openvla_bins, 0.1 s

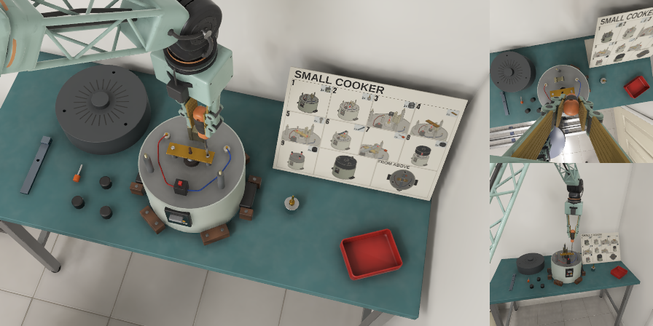R -88 -87 1180, 1 42 91, 85 47 -22, 31. Base. Camera 2141, 0 -44 -90

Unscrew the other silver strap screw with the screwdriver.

128 128 128 128 115 100 0 128 128 128
